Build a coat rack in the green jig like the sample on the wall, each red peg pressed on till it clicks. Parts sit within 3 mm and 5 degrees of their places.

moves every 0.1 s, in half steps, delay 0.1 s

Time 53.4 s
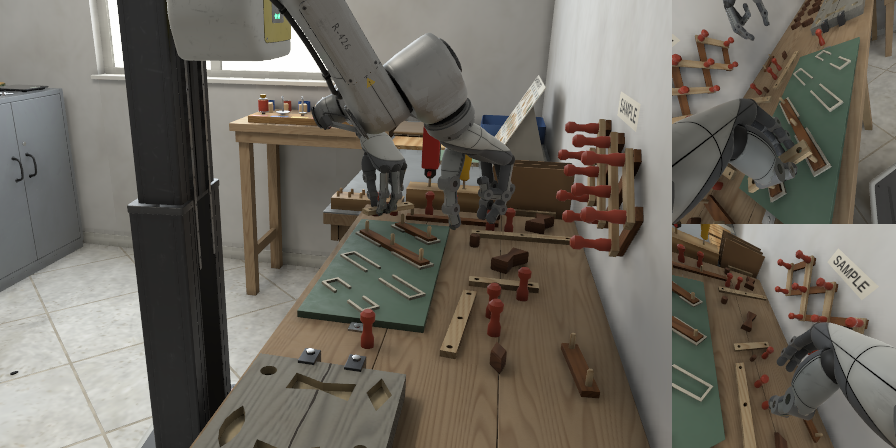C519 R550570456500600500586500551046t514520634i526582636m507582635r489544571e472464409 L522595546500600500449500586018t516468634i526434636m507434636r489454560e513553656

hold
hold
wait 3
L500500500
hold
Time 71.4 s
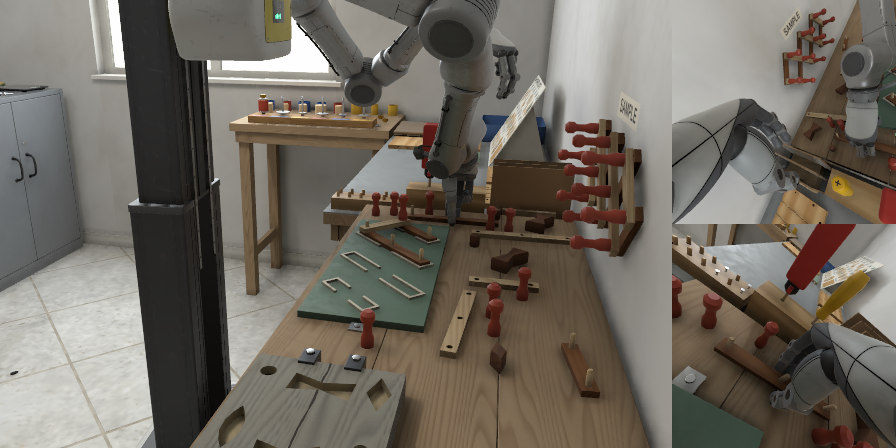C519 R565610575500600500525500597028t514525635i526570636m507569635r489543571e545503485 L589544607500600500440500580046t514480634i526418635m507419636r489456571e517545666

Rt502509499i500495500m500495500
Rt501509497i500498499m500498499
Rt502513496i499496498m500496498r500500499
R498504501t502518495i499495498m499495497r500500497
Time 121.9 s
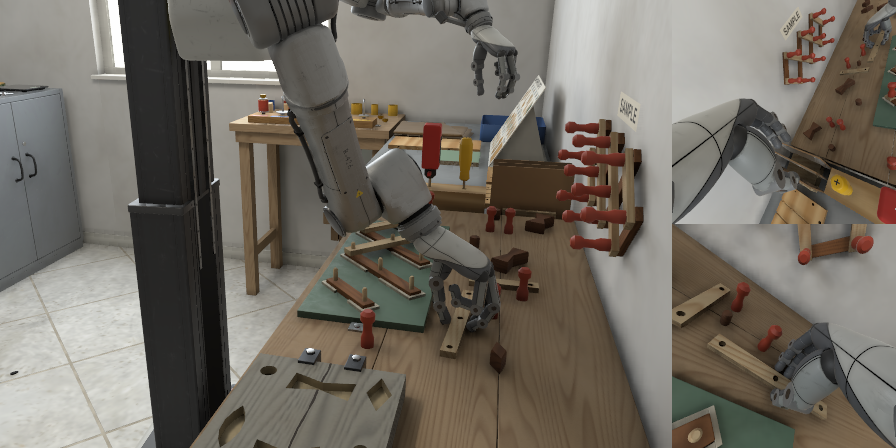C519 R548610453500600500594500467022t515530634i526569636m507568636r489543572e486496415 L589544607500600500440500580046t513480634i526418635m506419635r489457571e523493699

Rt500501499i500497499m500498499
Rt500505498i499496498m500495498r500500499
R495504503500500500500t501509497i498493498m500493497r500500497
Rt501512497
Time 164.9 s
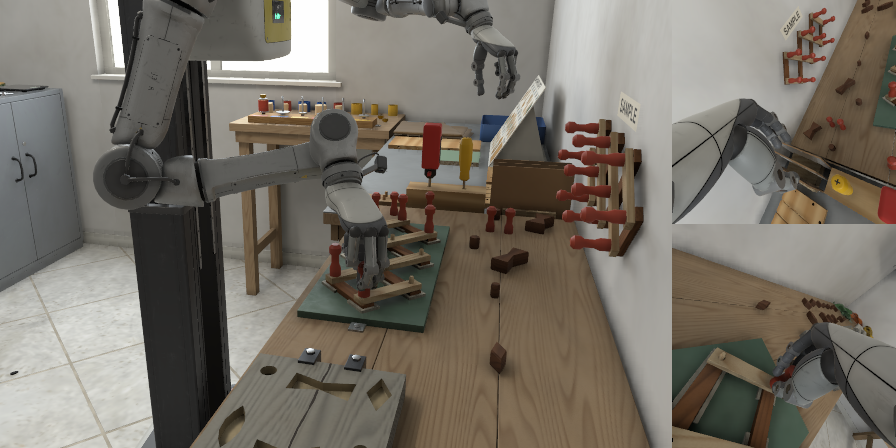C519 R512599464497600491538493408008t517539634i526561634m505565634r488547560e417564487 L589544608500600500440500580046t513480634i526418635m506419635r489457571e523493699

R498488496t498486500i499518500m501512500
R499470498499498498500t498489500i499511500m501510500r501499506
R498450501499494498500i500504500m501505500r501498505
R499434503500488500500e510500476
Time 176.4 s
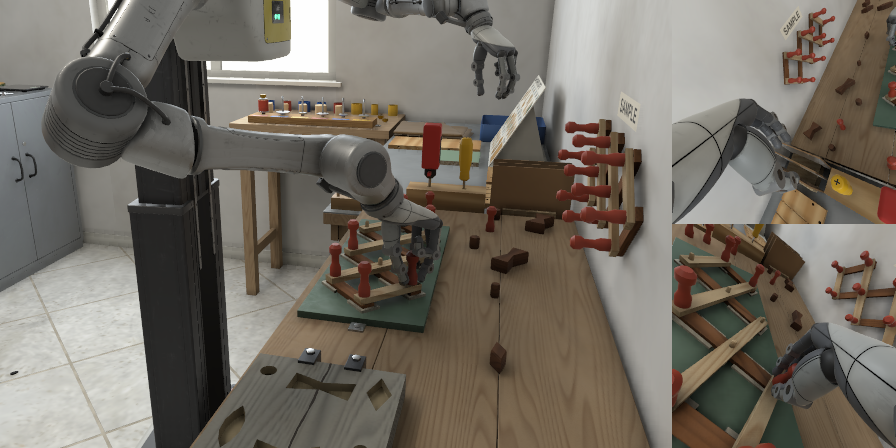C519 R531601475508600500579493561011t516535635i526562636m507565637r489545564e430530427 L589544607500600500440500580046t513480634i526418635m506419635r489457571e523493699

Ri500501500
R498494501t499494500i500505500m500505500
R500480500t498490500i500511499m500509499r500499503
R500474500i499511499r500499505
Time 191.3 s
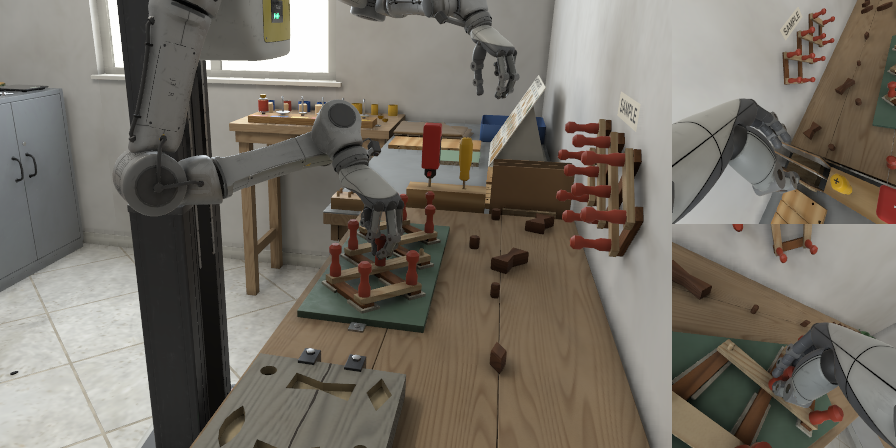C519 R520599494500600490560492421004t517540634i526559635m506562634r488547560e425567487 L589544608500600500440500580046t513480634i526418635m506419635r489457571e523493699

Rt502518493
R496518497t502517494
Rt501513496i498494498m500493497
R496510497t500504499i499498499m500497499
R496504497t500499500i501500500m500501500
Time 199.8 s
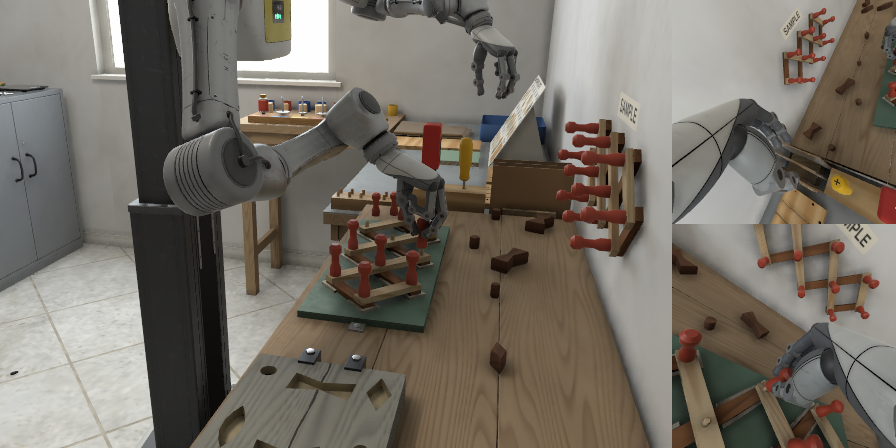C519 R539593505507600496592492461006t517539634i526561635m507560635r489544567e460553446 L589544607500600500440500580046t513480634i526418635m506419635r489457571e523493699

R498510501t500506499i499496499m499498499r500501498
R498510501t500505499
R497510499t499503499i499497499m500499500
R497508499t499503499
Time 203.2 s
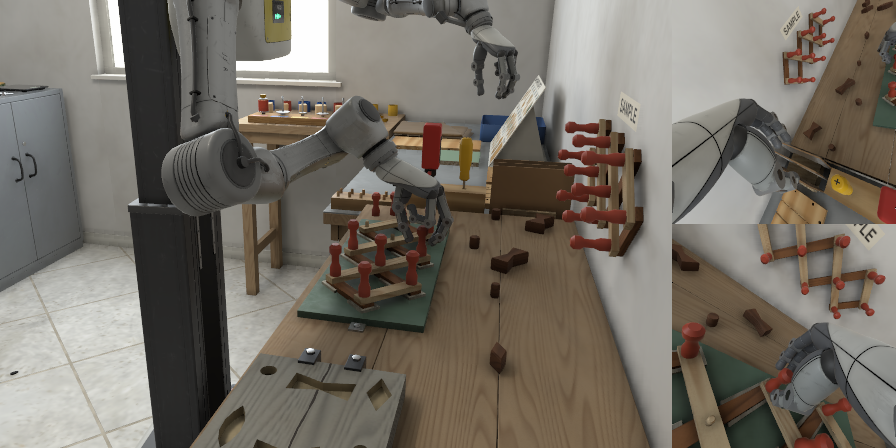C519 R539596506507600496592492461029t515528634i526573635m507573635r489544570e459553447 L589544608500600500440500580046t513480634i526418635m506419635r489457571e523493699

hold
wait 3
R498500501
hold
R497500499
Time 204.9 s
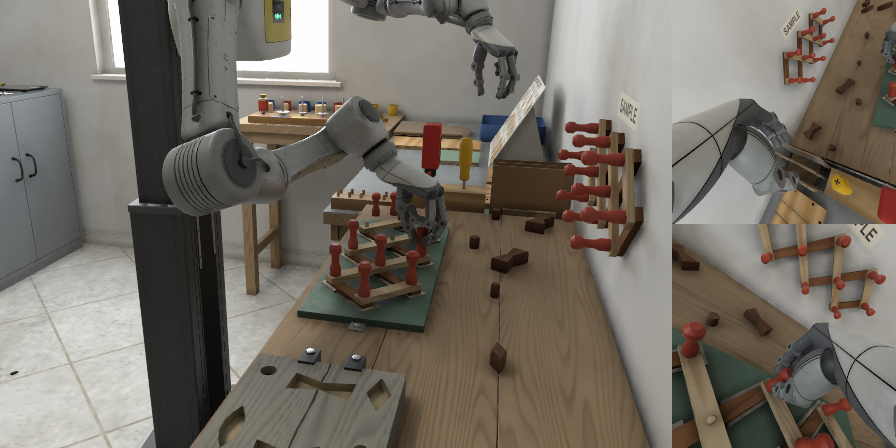C519 R539597506507600496592492461008t516538634i526562635m507562635r489544571e459553447 L589544607500600500440500580046t513480634i526418635m506419635r489457571e523493699

Rt501513496
Rt501513495i498494497m499494497r500500497
Rt501513495i498494498r500500497
Rt501514495i499493498m499494498r500500497
Rt501514495i499492498m500494498r500500497
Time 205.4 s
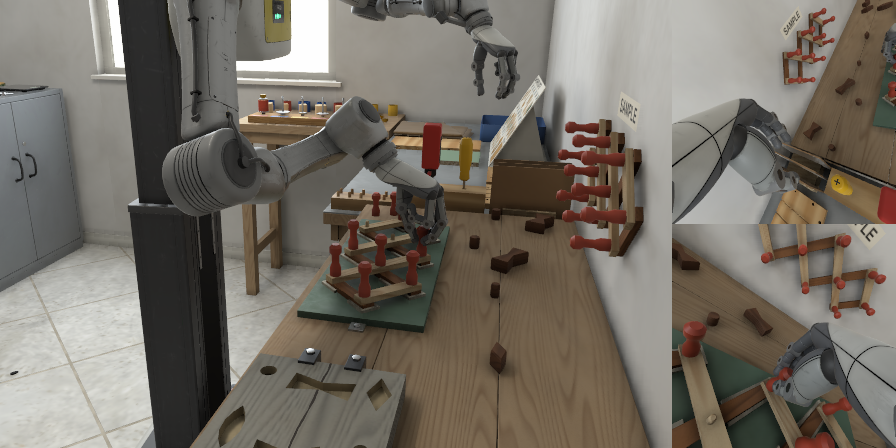C519 R539597506507600496592492461004t517541633i525562635m506560634r489544567e459553447 L589544607500600500440500580046t513480634i526418635m506419635r489457571e523493699

Rt501515495i499491497r500501497
Rt501514495i498492497r500501497
Rt500513495i498493497m500496498r500501497
R498502501t500511496i498494498
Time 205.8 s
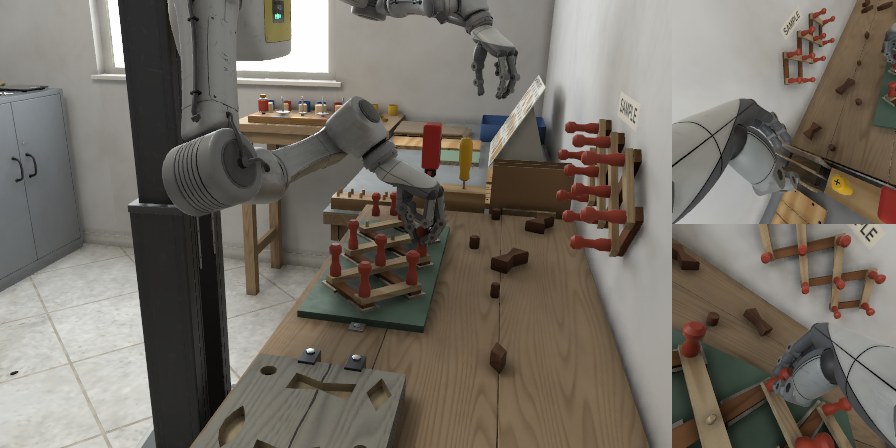C519 R539597506507600496592492461003t517541634i526561635m506559634r489544564e459553447 L589544607500600500440500580046t513480634i526418635m506419635r489457571e523493699

R499508503t500511497m500497499r500501498
R499514503t500511496i499494498
R496518502t500514496i499493498m500496499r500502499
R496522502t500515494m500495498
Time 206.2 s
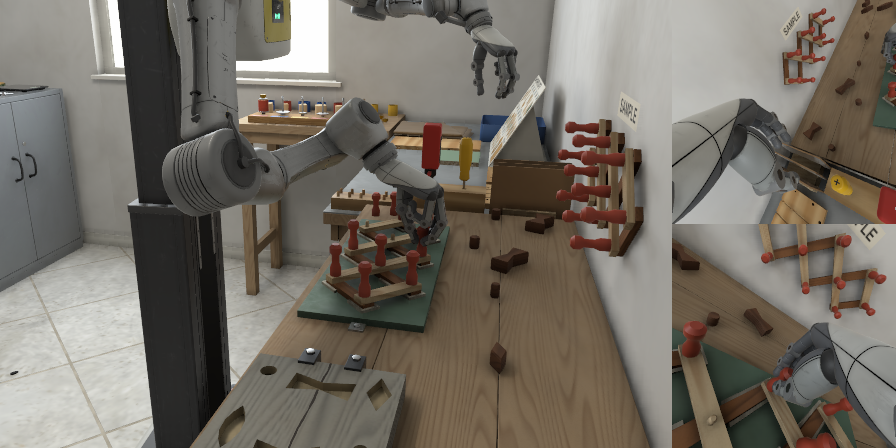C519 R539597506507600496592492461003t517540634i525560635m506559634r489546561e459553447 L589544607500600500440500580046t513480634i526418635m506419635r489457571e523493699

R498526501t500516494i498493497m500494498
R499530503t501516494
R497532504t502518494i498492497m500492497
R497536504t502522492i498491497m500491497
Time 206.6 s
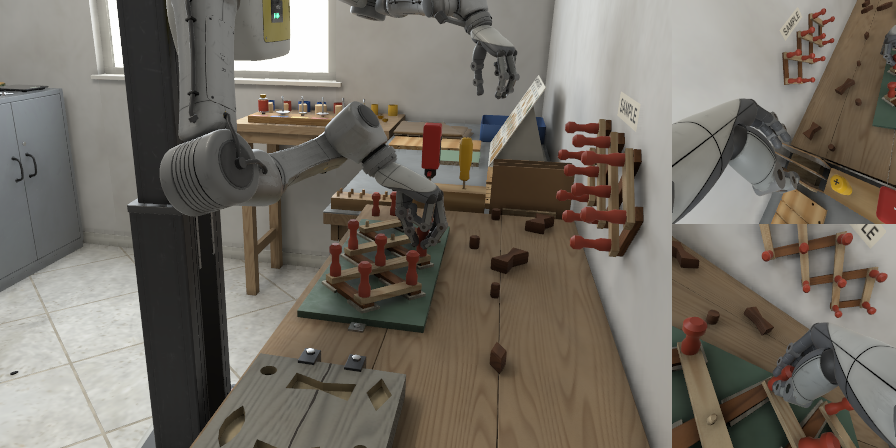C519 R539598506508600495592491461003t517540633i525560635m506560633r489547560e459553447 L589544607500600500440500580046t513480634i526418635m506419635r489457571e523493699

Rt502523491i498490496m500490497
Rt502524491
Rt503524491
Rt503524490
R497524504t501513496i499495498m500495498
R497510504t500500501i500500501m500499500
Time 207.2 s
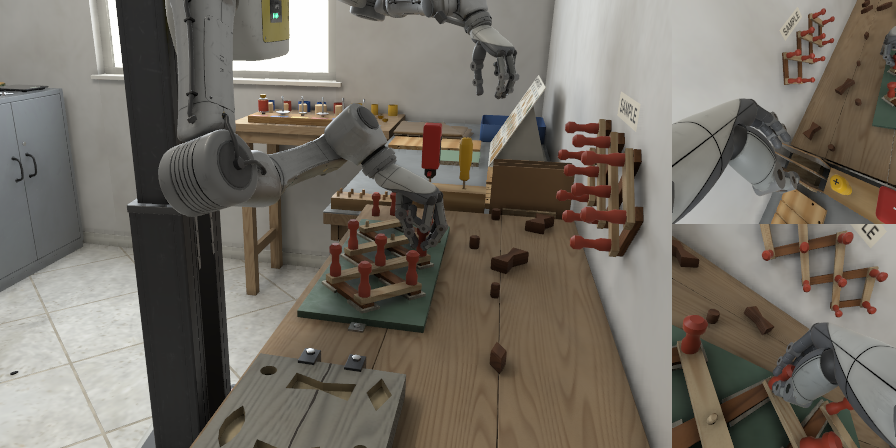C519 R539599506508600495592490461005t517539634i525560635m506560633r489547560e459554448 L589544607500600500440500580046t513480634i526418635m506419635r489457571e523493699

R499504503t500499500i500501500m500501500
R499502503t500499500
Rt500500499i500500499m500502500
Rt500500499i500501499m500502500
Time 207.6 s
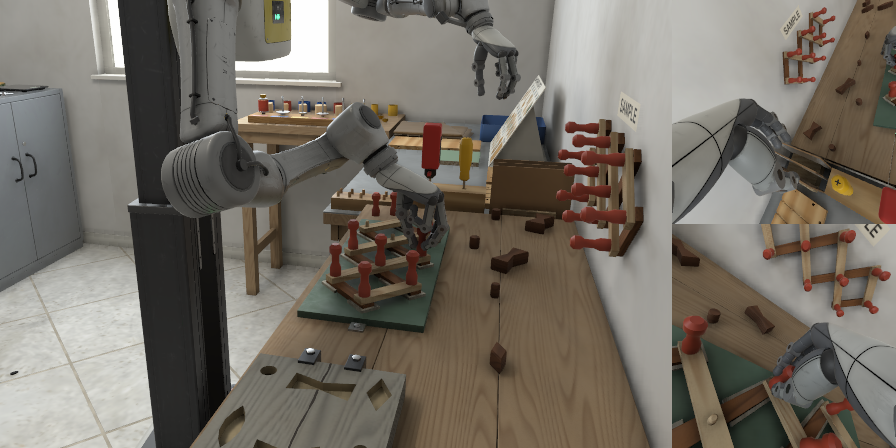C519 R539599506507600496592492461008t516537635i526562635m505561633r489547560e459554448 L590545607500600500439500580046t513480634i526418635m506419635r489457571e523493699

Rt499496500i500505500m500506501
Rt499491500i500511501m501512502r500498505
R497494499t498489500i500513501m501515502e508494494
R497480499t498489500i500512500m501513501r500499506
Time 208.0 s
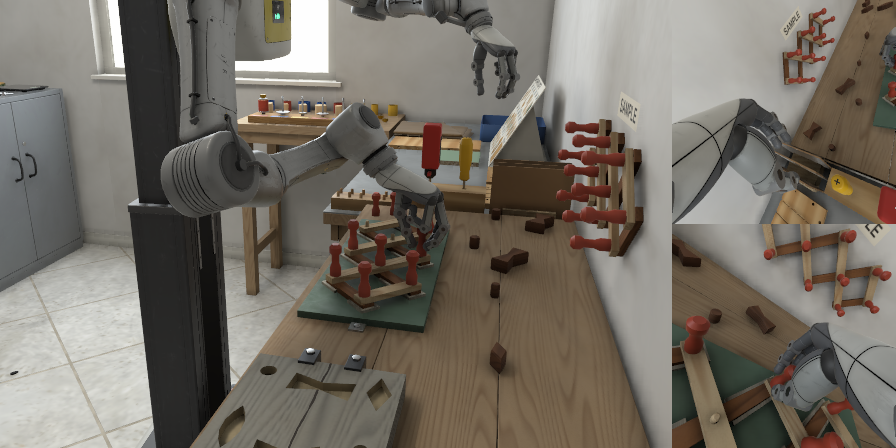C519 R539599506507600496592492461019t516533634i526568635m505568634r489546561e458554448 L589544608500600500440500580046t513480634i526418635m506419635r489457571e523493699

R497462499500496500500i500507500m501506500r500499506
R497444499502490499500
R497426506503482501500r500498504e522478473
R496410518504474500500r500499502e536472470
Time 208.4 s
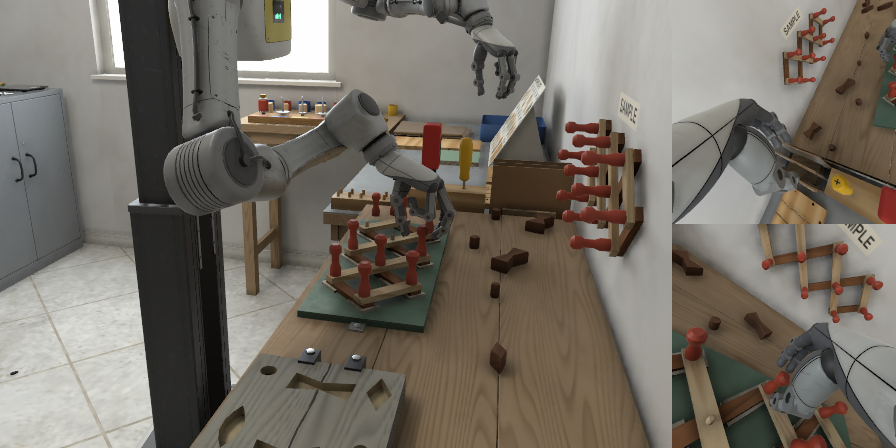C519 R539592506507600497593492464041t514522634i526579635m507579635r489544569e460552445 L589544608500600500440500580046t513480634i526418635m506419635r489457571e523493699

R496412543505464502500
R496434577505456502500
R494466603508450502500e563500521
R493496615509448504500e560504527
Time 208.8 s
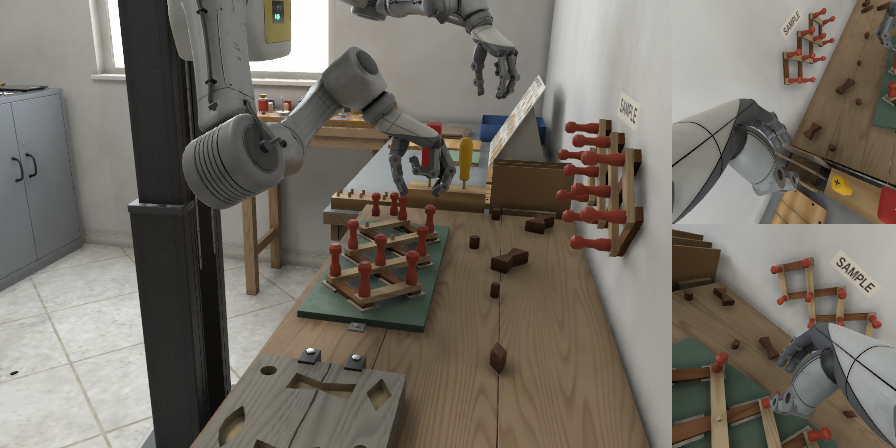C519 R538575516507600502599493489041t514522634i526579635m507579635r489543571e469548442 L589544607500600500440500580046t513480634i526418635m506419635r489457571e523493699

R492516620509446504500e559506530
R492524620509444504500e561504533
R492528617507444505500e567500537
R495528618508444507500e573496543
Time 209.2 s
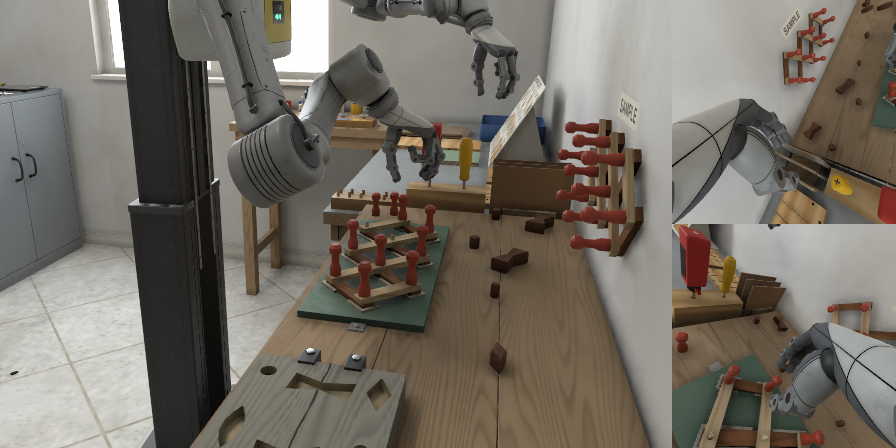C519 R537577541502600508596496528041t514522634i526579635m507579635r489543571e482550449 L589544608500600500440500580046t513480634i526418635m506419635r489457571e523493699

R495528618508446507500e575496551
R494526616508452507500e574494558
R492526608506458506500
R494526594505464504500
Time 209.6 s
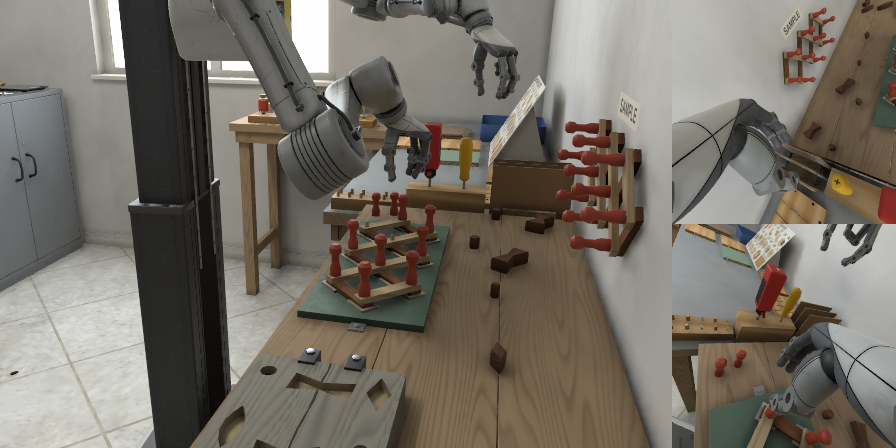C519 R535583567493599511578499562041t514522634i526579635m507579635r489543571e498549461 L589544608500600500440500580046t513480634i526418635m506419635r489457571e523493699

R494528578505472504500
R494528562504480503500
R497528545504488503500
R498526526503494501500
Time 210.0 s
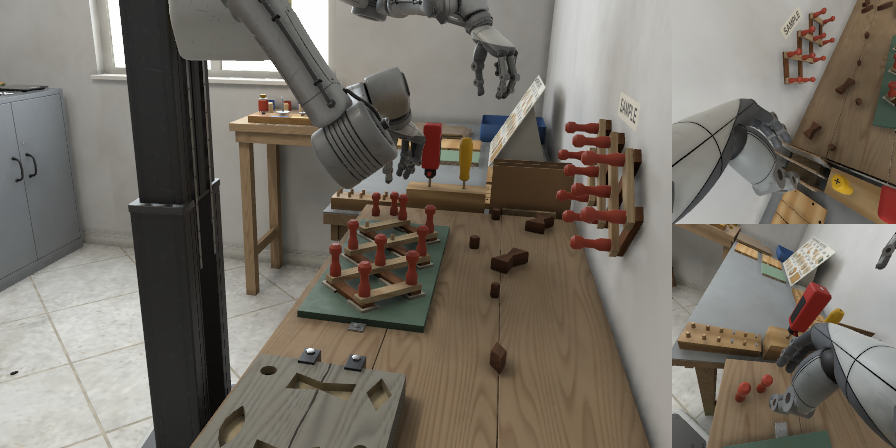C519 R534588584487599510563500578041t514522634i526579635m507579635r489543571e507549473 L589544608500600500440500580046t513480634i526418635m506419635r489457571e523493699

R498520513
hold
hold
hold
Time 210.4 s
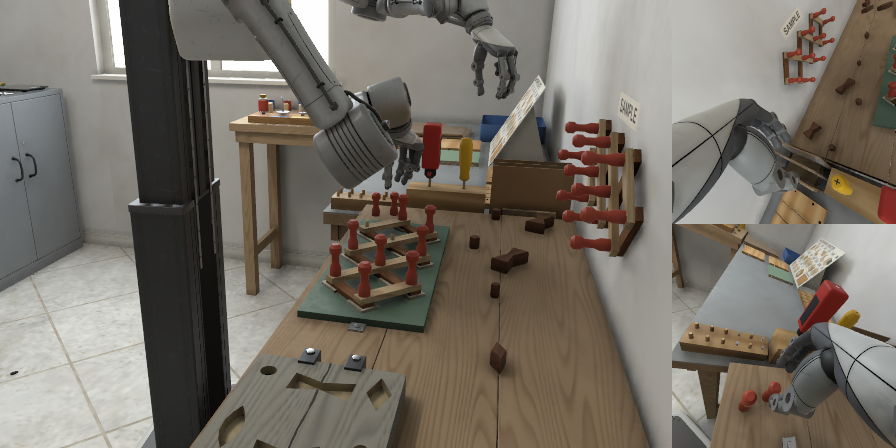C519 R534593588487599511561500579041t514522634i526579635m507579635r489543571e507550476 L589544608500600500440500580046t513480634i526418635m506419635r489457571e523493699

hold
R498522496t500502500i500498500m500499500
R498542496498500501500t501505500i500495500m500496500
R498548496t501508500i500492500m500492500
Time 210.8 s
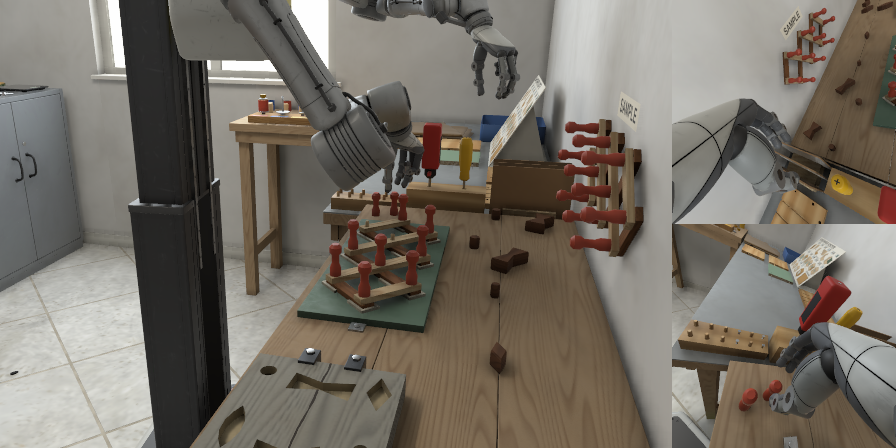C519 R534596588487599511561500579040t514523634i526578635m507579635r489543571e507550476 L589544608500600500440500580046t513480634i526418635m506419635r489457571e523493699

R499542498t502510500i500490500m500490500e490508503
R499530498t502510500i500489500m500489500e494504501
R499516498t502510500m500489500e496502502
R496506497t501505500i500495500m500496500e498502501
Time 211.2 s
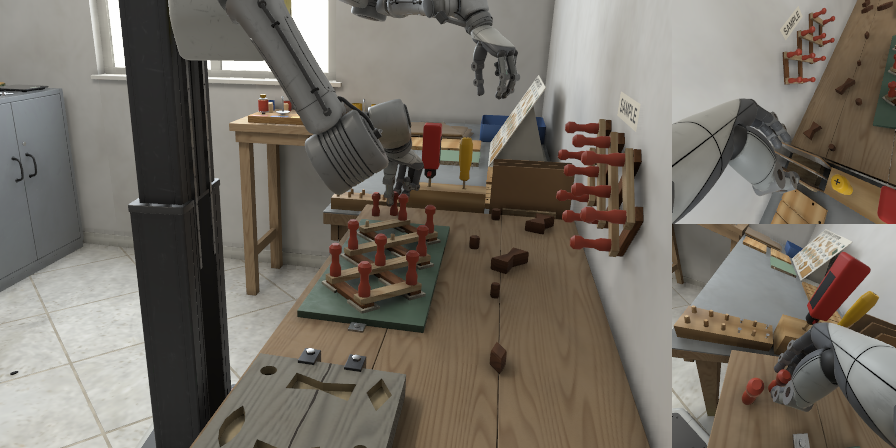C519 R534604588486599510561500579016t516534634i526566636m507567635r489543571e504552477 L589544608500600500440500580046t513480634i526418635m506419635r489457571e523493699

R496502497i500496500m500496500
Ri500499500m500499500
Rt500504499i499497499m500497499r500500499
Rt501509497i499496498m500495498r500500497
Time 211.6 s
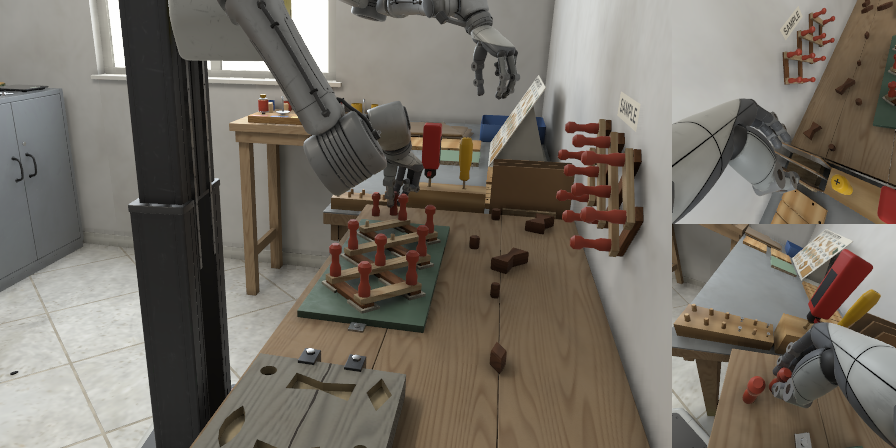C519 R534605588486599510561500579008t516538634i526562636m507562635r489543571e504553477 L589544608500600500440500580046t513480634i526418635m506419635r489457571e523493699

Rt501510497i499495498
Rt500509497m499495498r500500497
R499496498t500508498r500500497
R499484498t500508498r500500497
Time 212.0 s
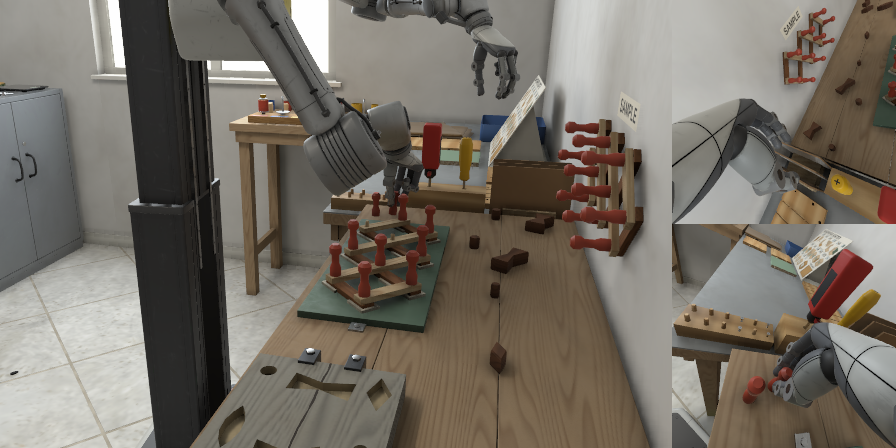C519 R534605588486599510561500579005t517540633i526561635m507561635r489543568e504553477 L589544608500600500440500580046t513480634i526418635m506419635r489457571e523493699

R498468496500502500500t500508498r500500497
R497450495501508497500t500508497i499495499r500501497
R495436487499518498500t500508497m500495498r500501497
R492422468498530496500t500508497r500501497
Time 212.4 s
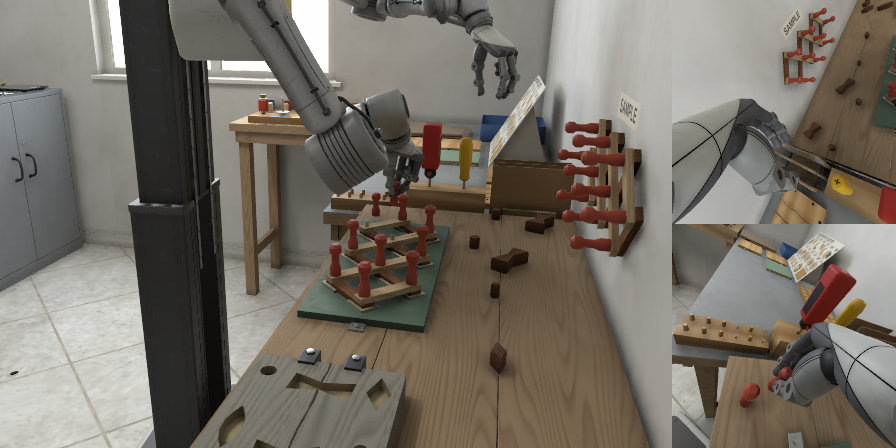C519 R534598587487599511563500578004t517540634i526561635m506561635r489544564e504552476 L589544608500600500440500580046t513480634i526418635m506419635r489457571e523493699

R489416449497542495500t500508497r500501498e472512486
R487430425494550494500t500509497e457516480
R485452408492556493500t499509497r500501499e442522476
R485474399492558493500t499509497r499501499e433524477
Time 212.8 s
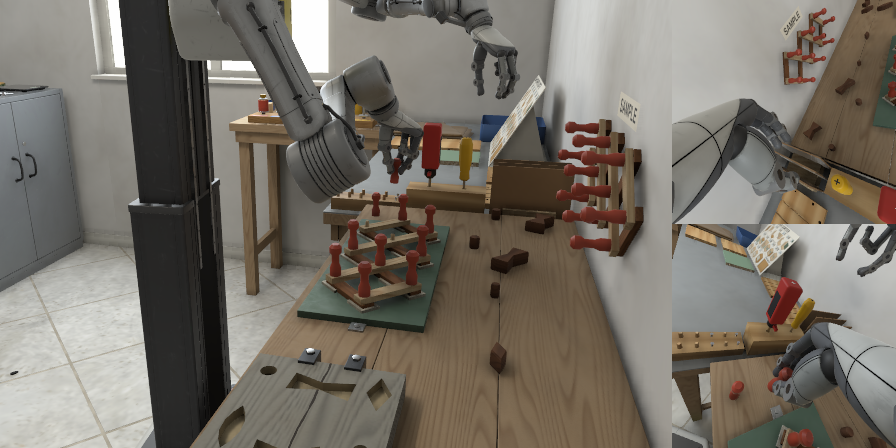C519 R533582577493599512582499557004t517540633i525560635m506560635r489545561e497555473 L589544608500600500440500580046t513480634i526418635m506419635r489457571e523493699

R485488399490558494500t499509497e432522479
R485496399491558496500t499509497e433520486
R487498398489558497500t499509497r500501500e437516488
R487502396489558497500t499509497e440514489
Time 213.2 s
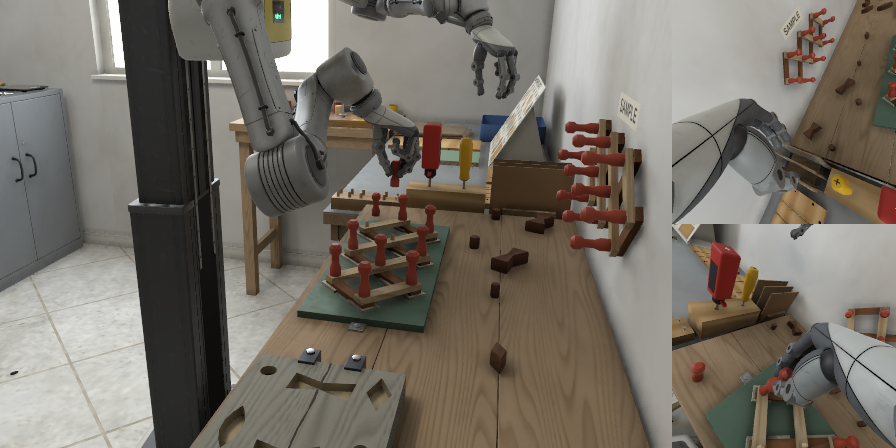C519 R530579553502600507599497513004t517540633i525560635m506560635r488546560e482560467 L589544608500600500440500580046t513480634i526418635m506419635r489457571e523493699

R486508397490556498500t499508497e443508487
R486520406490548498500t499508497e448504483
R491530419491540500500t499508497e452500482
R491542441491532500500t499509498e460502489
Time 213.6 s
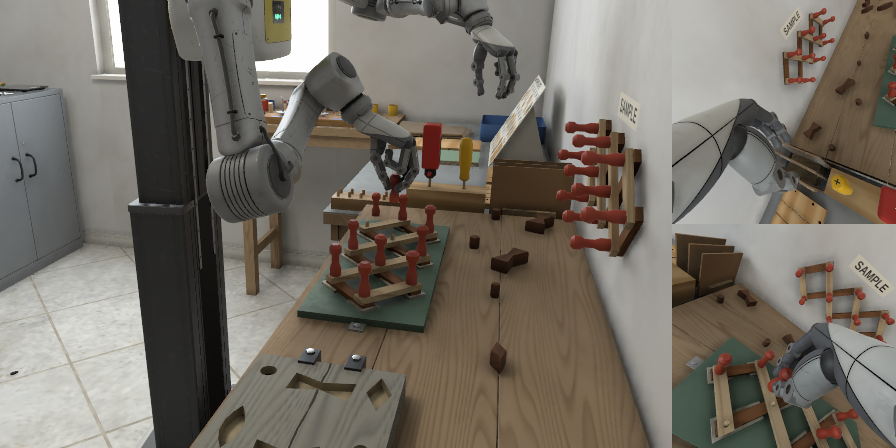C519 R528581533505600500597495475004t517540633i525560635m506560635r489547560e469561463 L589544608500600500440500580046t513480634i526418635m506419635r489457571e523493699

R494546463494524501500t498509498
R496540480t498509498
R497530490497504499500t498509497
R498516496t498509497
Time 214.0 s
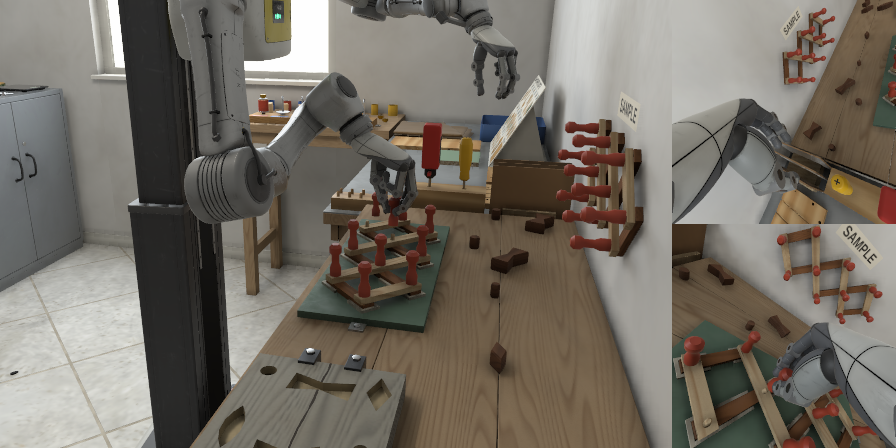C519 R528590525504600496592495462004t517540634i525560635m506560635r489547560e462562462 L589544608500600500440500580046t513480634i526418635m506419635r489457571e523493699

R497506499t498509497
Rt498508497
Rt498508497
R497498499502500499500t498509497
R495502496510500497500t498509497
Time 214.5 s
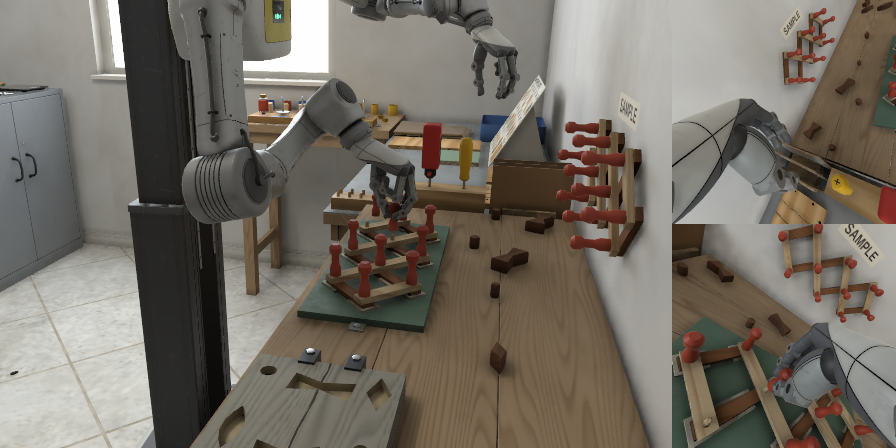C519 R528592525504600495592494462004t517540634i525560635m506560635r489547560e461562462 L589544608500600500440500580046t513480634i526418635m506419635r489457571e523493699

R496508493515500494500t498509497
R496510493511500494500t497508497
R498508496t497508497
R497510499t497508497
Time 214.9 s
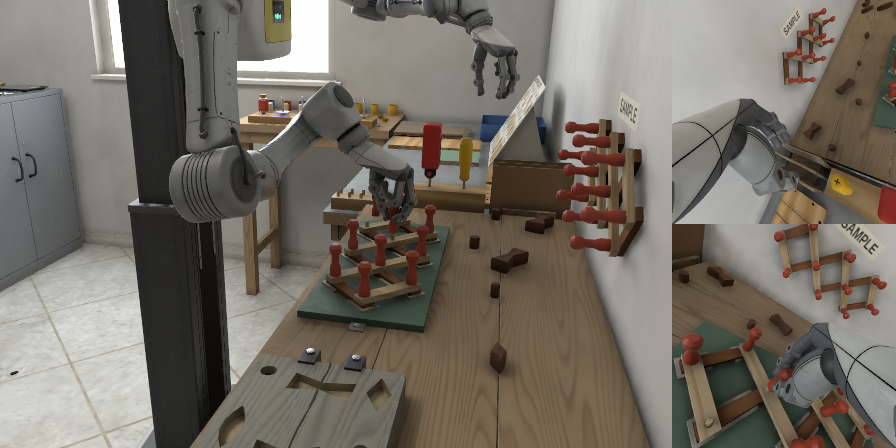C519 R528593525507600502592495462004t517540633i525560635m506560635r489547560e457560458 L589544608500600500440500580046t513480634i526418635m506419635r489457571e523493699

R498510501t497509497e503498496
R497510499t497509497e504498495
R499510498t497508497
R497508499t497508498
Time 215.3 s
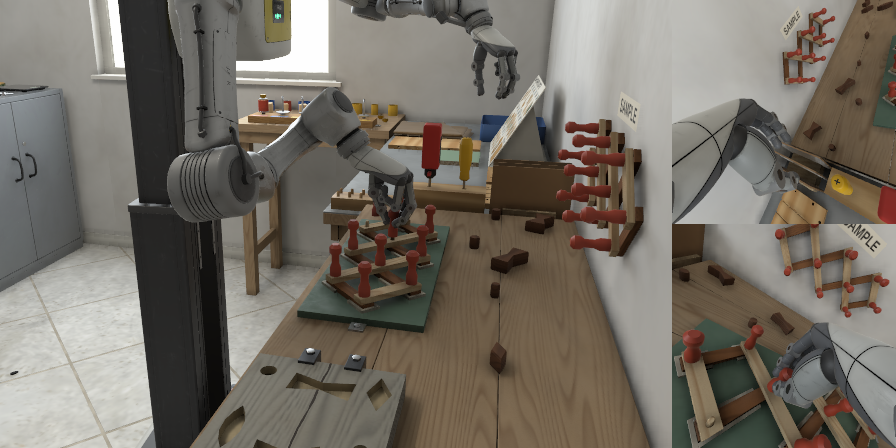C519 R528595525507600503592494462004t517540633i525560635m506560635r489547560e457560457 L589544608500600500440500580046t513480634i526418635m506419635r489457571e523493699

Rt497508498
R497504499t497508498
Rt497508498m500497499
Rt497511496i499495498m500496498
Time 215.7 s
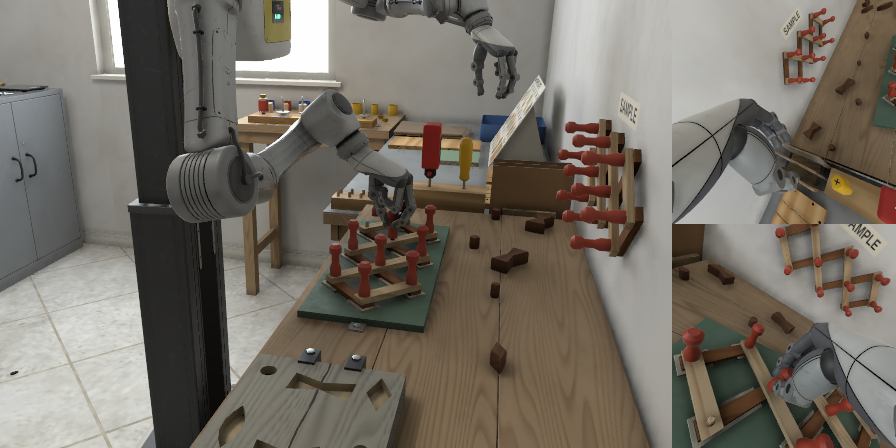C519 R528596525507600503592494462004t517540634i525560635m506560634r489547560e457560457 L589544608500600500440500580046t513480634i526418635m506419635r489457571e523493699

R497508499t497514495i499494498m500494498
R497514499t497514495
R497518499t497514494i498493497m500493497
R497520499t497514495
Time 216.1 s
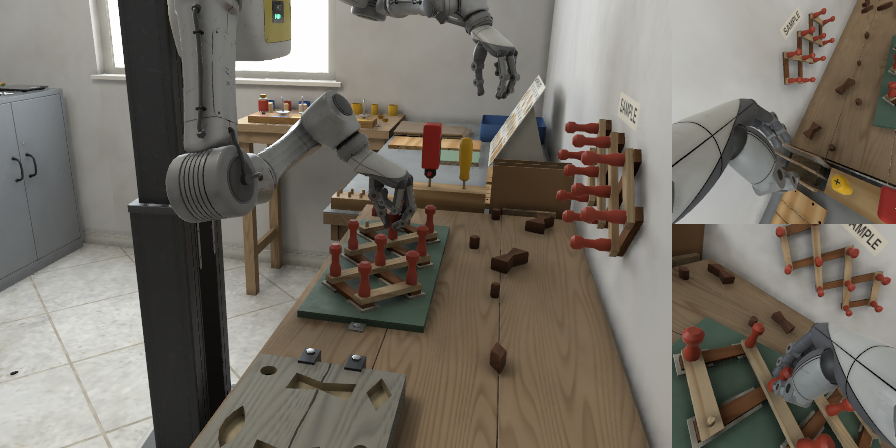C519 R528596525508600503592494462003t517541633i526559635m506560634r489547560e457560458 L589544608500600500440500580046t513480634i526418635m506419635r489457571e523493699

R498520501t496513495
R497524499t497515495
R497528499t501517494m500492497
R497530499t502518494
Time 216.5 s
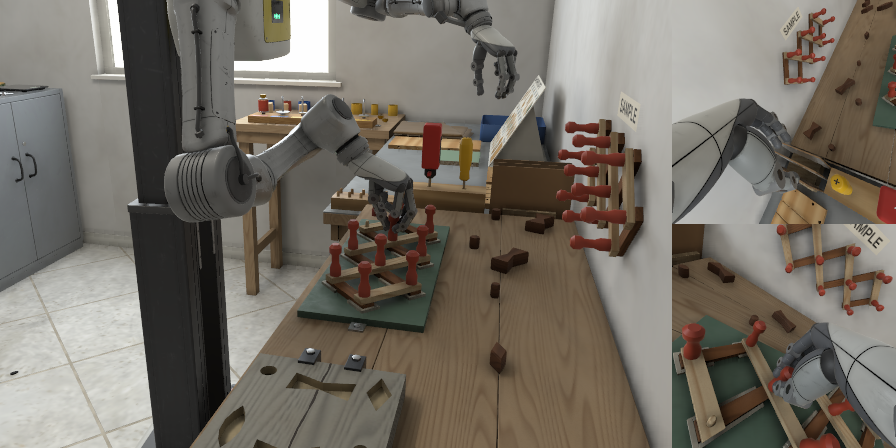C519 R528598525508600503592493462003t517540633i525559634m506560633r489547560e456560458 L589544608500600500440500580046t513480634i526418635m506419635r489457571e523493699

Rt502518494
Rt502518494m500491498
Rt502518494
Rt502518494
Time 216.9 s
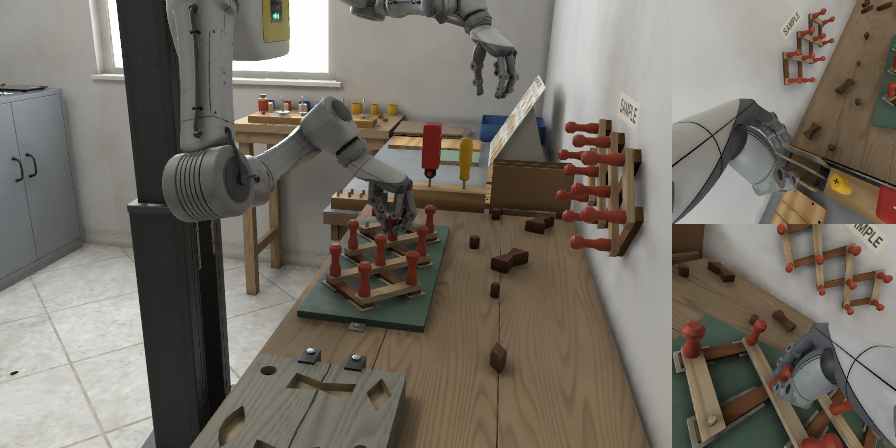C519 R528599525509600502592493462004t517540633i525558634m506561633r489547560e456560458 L589544608500600500440500580046t513480634i526418635m506419635r489457571e523493699

R497524499t501514496i499495499m500493499
R497514499t500505499i500498500m500498500
R497504499t500499500i500501500m500501500e503498496
R497504499e503496496
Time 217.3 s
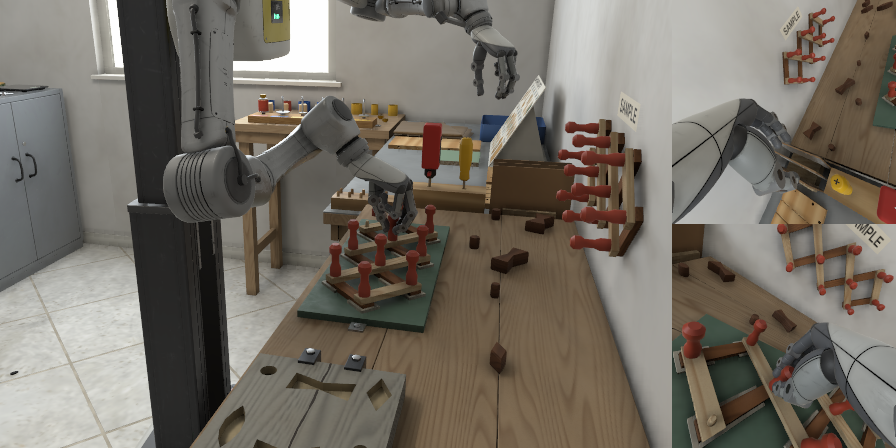C519 R528599525508600503592494461005t517539634i525559635m506561633r489547560e456560458 L589544608500600500440500580046t513480634i526418635m506419635r489457571e523493699

Rt500499500m500501500e501498497
Ri500501500m500501500
Rt500498500i500503500m500503500
R496500497t499493500i500510500m500509501r500499503
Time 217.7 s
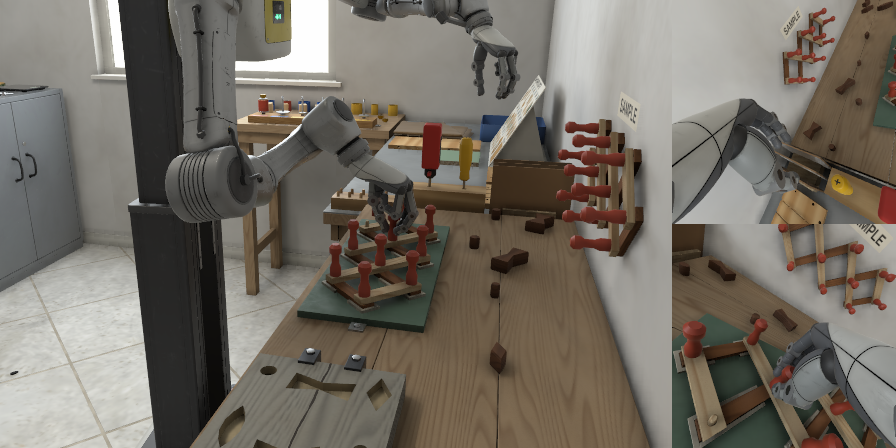C519 R528599525507600503592494462009t516537634i525561635m506563633r489547560e457560458 L589544608500600500440500580046t513480634i526418635m506419635r489457571e523493699

R498498496t498488500i501516500m500513502r500497507
R499486498t498487500i500518500m501514502r501497507
R498470501i500511501r501498506
R496450502500498500500i500504501r500499504
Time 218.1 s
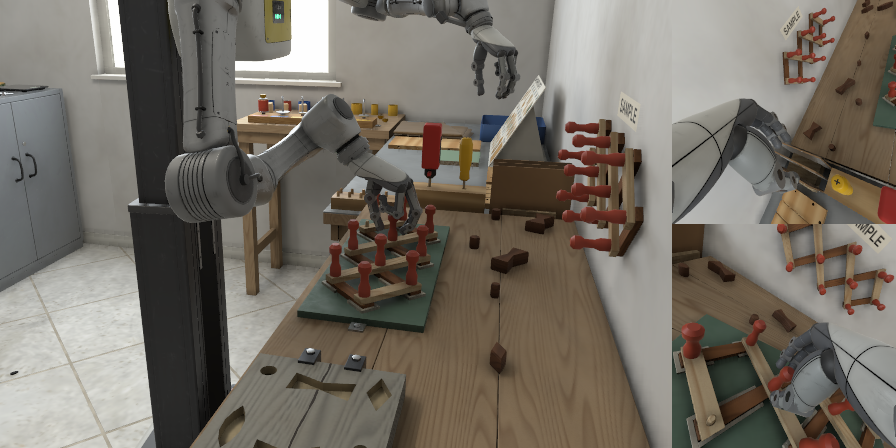C519 R528597525507600503592494462037t514525634i526578635m507577635r489544567e456560457 L589544608500600500440500580046t513480634i526418635m506419635r489457571e523493699

R497432506500494500500m500501500r500500503e528498501
R497418524499486503500e548502513
R496416548499480503500e545520551
R494442582497476504500e512544603
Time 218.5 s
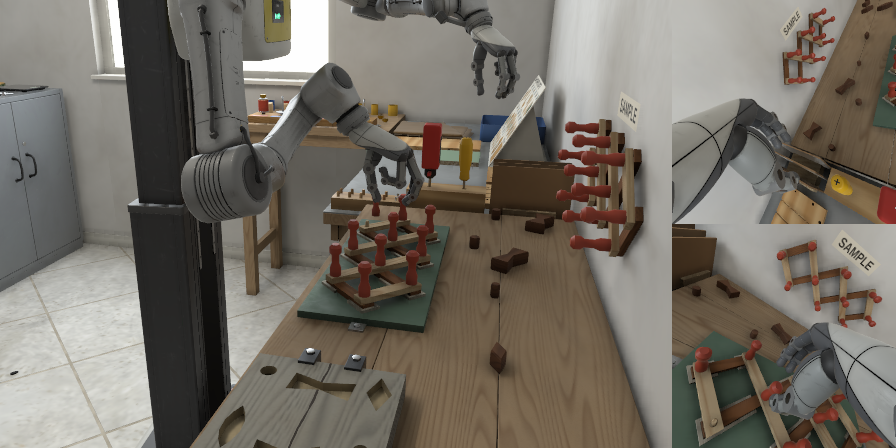C519 R527582529506600503595495468042t514522634i526580636m507580635r489544571e462560459 L589544607500600500440500580046t513480634i526418635m506419635r489457571e523493699

R490476609497474504500e480552640
R489506624497472504500e467540638
R490524621496470502500e490522600
R490532617498470501500e521510568
